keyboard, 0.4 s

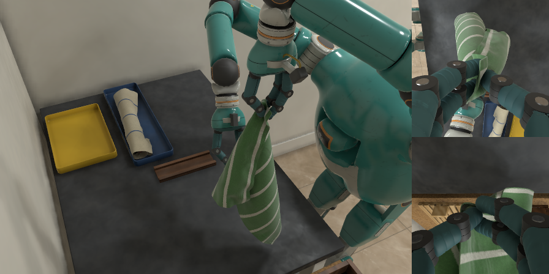R 67 718 686, 7 84 -54, 94 13 33, 0, tips 0 -7 145, 12 4 147, -12 0 145. L 112 443 564, 0 100 0, -91 0 -42, 0, tips 0 7 146, 12 -4 147, -12 -4 148. Base. Camera 932, 0 67 74, 100 0 0

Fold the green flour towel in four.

-
